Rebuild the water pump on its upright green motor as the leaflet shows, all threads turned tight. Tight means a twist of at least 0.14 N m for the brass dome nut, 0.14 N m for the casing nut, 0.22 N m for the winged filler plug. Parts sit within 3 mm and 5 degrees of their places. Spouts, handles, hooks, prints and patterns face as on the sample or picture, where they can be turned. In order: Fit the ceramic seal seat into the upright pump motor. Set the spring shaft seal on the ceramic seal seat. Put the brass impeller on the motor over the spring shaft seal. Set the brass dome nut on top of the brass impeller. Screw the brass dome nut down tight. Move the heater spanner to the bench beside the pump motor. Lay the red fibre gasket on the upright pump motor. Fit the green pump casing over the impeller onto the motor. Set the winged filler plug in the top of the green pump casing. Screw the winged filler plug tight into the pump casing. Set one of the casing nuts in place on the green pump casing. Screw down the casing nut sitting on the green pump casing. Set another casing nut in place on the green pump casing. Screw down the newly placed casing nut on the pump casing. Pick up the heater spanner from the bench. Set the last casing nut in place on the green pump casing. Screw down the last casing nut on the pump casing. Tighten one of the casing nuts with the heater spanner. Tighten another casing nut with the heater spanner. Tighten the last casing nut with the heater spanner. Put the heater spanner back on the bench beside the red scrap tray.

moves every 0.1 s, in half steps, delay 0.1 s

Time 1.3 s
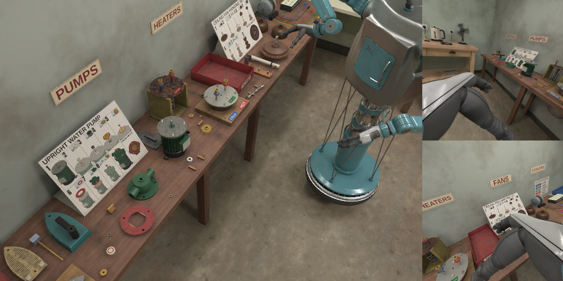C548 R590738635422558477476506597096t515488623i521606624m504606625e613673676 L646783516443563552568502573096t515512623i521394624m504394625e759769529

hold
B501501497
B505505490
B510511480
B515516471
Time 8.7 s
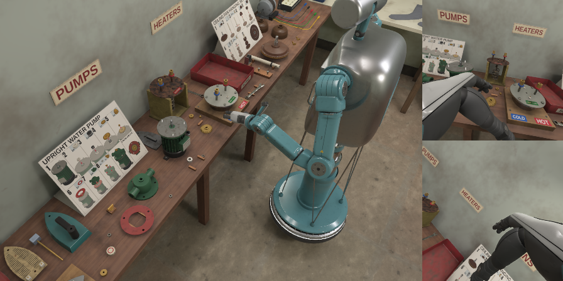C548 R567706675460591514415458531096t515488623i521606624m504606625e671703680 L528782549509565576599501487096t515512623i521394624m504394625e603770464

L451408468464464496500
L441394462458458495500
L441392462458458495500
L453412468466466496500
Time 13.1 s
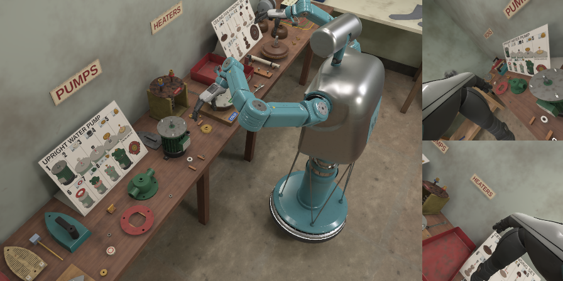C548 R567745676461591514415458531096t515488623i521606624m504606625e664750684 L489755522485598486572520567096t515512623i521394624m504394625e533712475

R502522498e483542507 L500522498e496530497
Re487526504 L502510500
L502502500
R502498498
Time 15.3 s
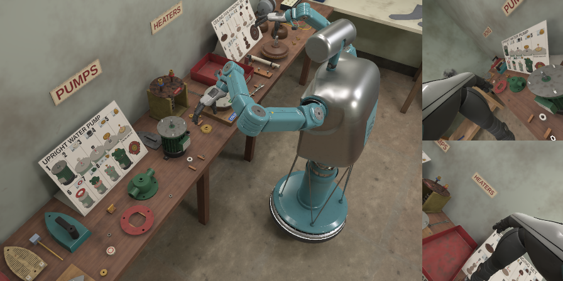C548 R567749675460591514415458531096t515488623i521606624m504606625e661758685 L489759521485598486572520567096t515512623i524395624m506394625e533718475

L487542496507500497500t500491501i500512501m500509500
L477570494507500497500t500489501i500514501m500512500
L470592495509502497500t500488500i500512500m500512500e491536492
L466608494509502495500t500489500i500511500m500512500e491536494
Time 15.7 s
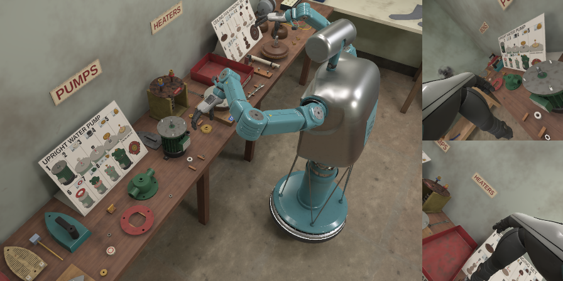C548 R567749675460591514415458531096t515488623i521606624m504606625e661758685 L486770521487599490572516567082t515503624i524408626m506404625e532722473

L465612492509500495500t500488500i500511500m500512500e488540500
L465614492509500495500t500486500i500511500m500512500e488540502
Re498504500 L464614494509500497500t500488500i500512500m500512500e488550502
L466612494509502497500t500489500i500505500m501511500e487556504
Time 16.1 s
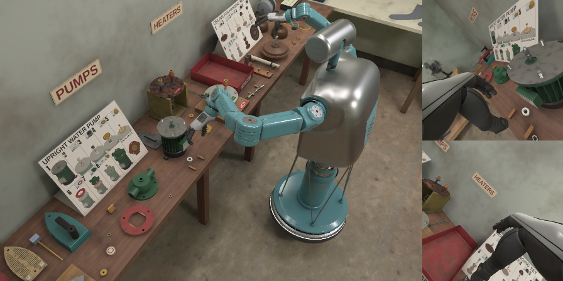C548 R567749675460591514415458531096t515488623i521606624m504606625e661758685 L478794520491600496573509568053t515488624i524421626m506418625e529730473

L469608493509502495500t500492500i500505500m501505500e489554506
L477590494509500495500t500498500m500504500e493544503
L484568497511500498500t500498500e495532503
L492542501t500496499i500504499m500504499e498518502
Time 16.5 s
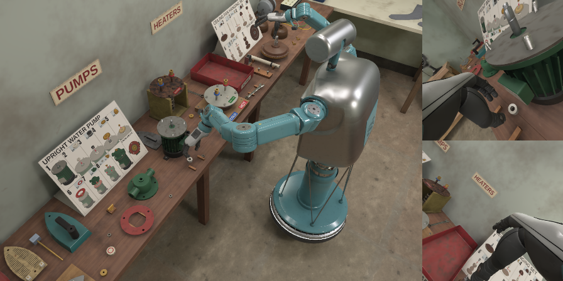C548 R567749675460591514415458531096t515488623i521606624m504606625e661758685 L473815519495600502573502568038t515480624i524428626m506426625e527741474

L496520499504500499500t500499500i500500499m500501500e500504500
L500506500t500499500i500499500
hold
hold
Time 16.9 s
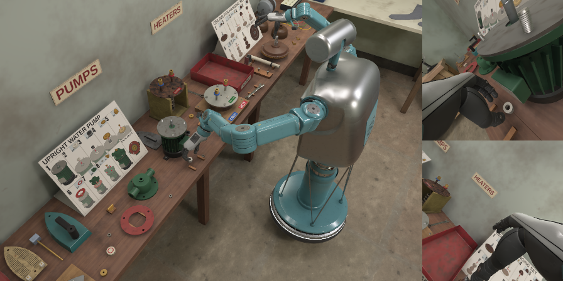C548 R567749675460591514415458531096t515488623i521606624m504606625e661758685 L472819519495600505573500568035t515478624i524428625m506428625e527743475

hold
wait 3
L491516505
L484532510
L486540510
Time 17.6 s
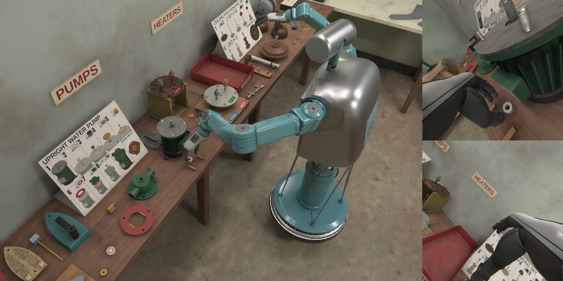C548 R567749675460591514415458531096t515488623i521606624m504606625e661758685 L471820519495600505573500568035t515478624i524428625m506428625e526743476

L491540507
L495534503
L498524502
L500512500
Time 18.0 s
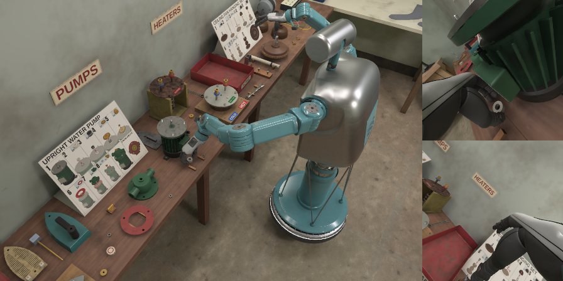C548 R567749675460591514415458531096t515488623i521606624m504606625e661758685 L469828521495600505573500568035t515478624i524428625m506428625e524747480

hold
hold
Lt500498500i500503500m500502501
Lt500495500i500505500m500504501
Li500505500
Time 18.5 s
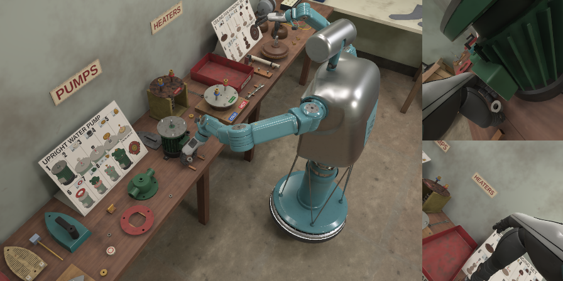C548 R567749675460591514415458531096t515488623i521606624m504606625e661758685 L469829521495600505573501568034t515477624i524429625m506429625e524747480

Lt500496500i500505500m500505500
R500500500 Lt500496500i500505500m500505500
Lt500496500i500505500m500505500
Lt500496500i500506500m500505500
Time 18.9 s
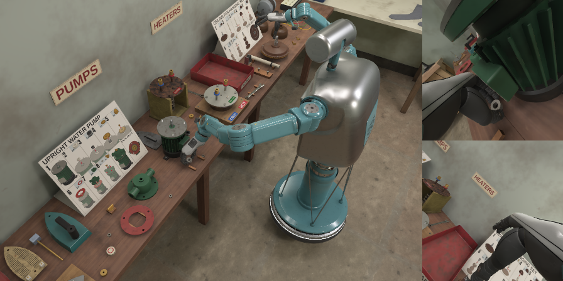C548 R567749675460591514415458531096t515488623i521606624m504606625e661758685 L469829521495600505573501568023t516472624i524435626m506433625e524747480

Lt500496500i500506500m500504500
Lt499500500i500501500m500499500
Lt500496499i499502499m500501500
Lt500493498i499503498m500502499
